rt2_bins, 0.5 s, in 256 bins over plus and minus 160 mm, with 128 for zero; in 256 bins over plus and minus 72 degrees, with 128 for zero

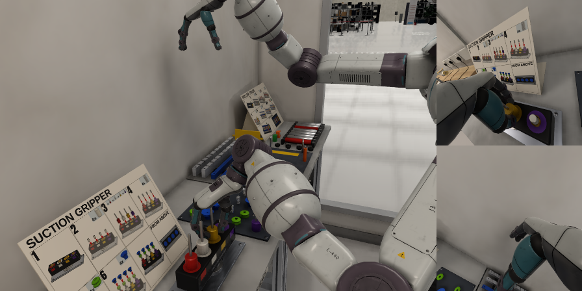R 836 -54 582, 0 0 -100, 100 0 0, 119, tips 21 -14 152, 30 130 154, 6 130 155. L 625 330 111, -1 0 -100, -73 -68 1, 24, tips 21 -36 153, 33 -81 154, 9 -79 155. Base. Camera 262 1032 670, 40 -84 -36, -91 -42 -4

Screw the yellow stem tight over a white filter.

0 128 128 128 128 128 128 0 128 128 128 128 128 128 128 128 128 128 128 127 127 128 42 241 129 117 123 127 134 126 128 134 126 128 128 128
